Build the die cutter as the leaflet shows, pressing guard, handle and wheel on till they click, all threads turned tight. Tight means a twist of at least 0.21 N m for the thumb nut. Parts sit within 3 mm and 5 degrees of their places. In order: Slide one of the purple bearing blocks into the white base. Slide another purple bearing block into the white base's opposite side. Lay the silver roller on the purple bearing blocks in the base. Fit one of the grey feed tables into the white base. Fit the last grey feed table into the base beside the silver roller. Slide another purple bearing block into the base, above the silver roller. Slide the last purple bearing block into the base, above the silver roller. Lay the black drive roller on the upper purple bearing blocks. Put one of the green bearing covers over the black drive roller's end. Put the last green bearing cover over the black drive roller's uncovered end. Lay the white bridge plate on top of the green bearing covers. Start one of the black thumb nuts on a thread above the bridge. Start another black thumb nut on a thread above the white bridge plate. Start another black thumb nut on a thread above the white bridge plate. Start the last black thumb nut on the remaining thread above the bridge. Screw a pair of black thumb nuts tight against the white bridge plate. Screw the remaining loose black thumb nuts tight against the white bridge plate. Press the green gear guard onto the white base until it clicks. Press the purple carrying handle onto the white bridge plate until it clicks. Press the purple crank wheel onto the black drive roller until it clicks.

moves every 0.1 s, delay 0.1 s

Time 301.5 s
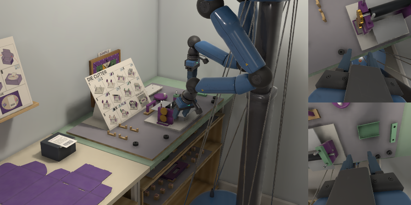C523 R560713823499600499550501587046e626669777 L536723723476587544587500549046e614646657

R511525552
R511525551
R511525550501499499500
R510522545
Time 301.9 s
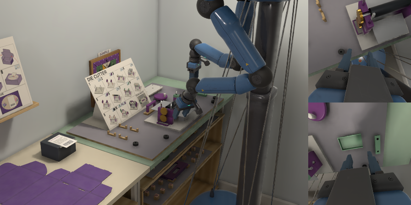C523 R565724845499600499549501587046e617670783 L536723723476587544588500548046e614646657

R509518538
R507514529
R505511521
R503506512
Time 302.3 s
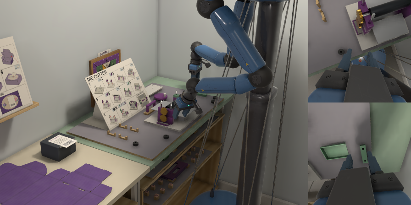C523 R569731861500600499548501588046e612669792 L536723723476587544588500548046e614646657

hold
hold
hold
hold
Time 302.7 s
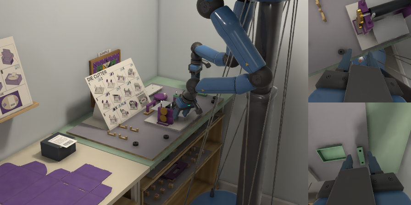C523 R569732862500600500548500588046e611669794 L536723723476587544588500548046e614646657

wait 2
L500501501
hold
L500500500
hold
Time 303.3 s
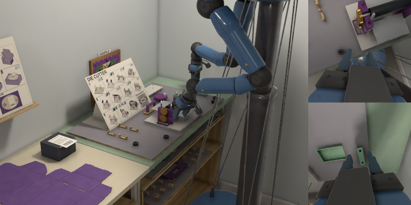C523 R569732862500600500548500588046e611669794 L536723723476587544588500548046e614646657

hold
R500507500
R500515501
R500520501500499499500
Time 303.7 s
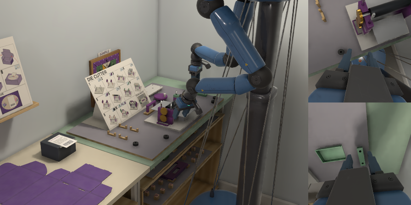C523 R569735862500600500548500588046e611669794 L536723723476587544588500548046e614646657

R500522500
R500521500500500500500
R500519500500500500460
R500515500500500500460
